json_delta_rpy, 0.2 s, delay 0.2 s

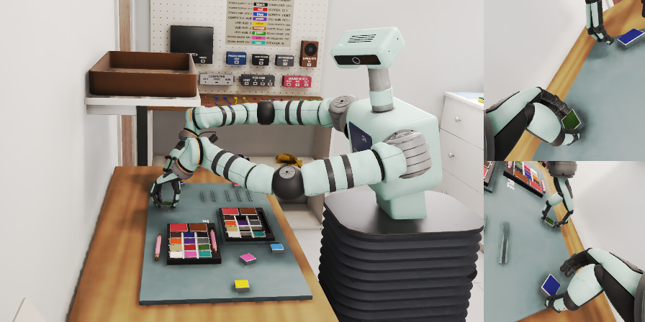R 668 -210 47, 0 0 -100, 75 66 0, 47, tips 13 9 105, 18 69 105, 3 69 106. L 706 -31 27, 0 0 -100, -92 39 0, 27, tips 13 -18 105, 18 -57 106, 3 -58 105. Base. Camera 712 1386 626, -15 -94 -31, -99 14 5

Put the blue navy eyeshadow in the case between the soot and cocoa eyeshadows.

{"left": {"position": {"x": -1.5, "y": 1.4, "z": 15.6}, "grip": 0.15}}
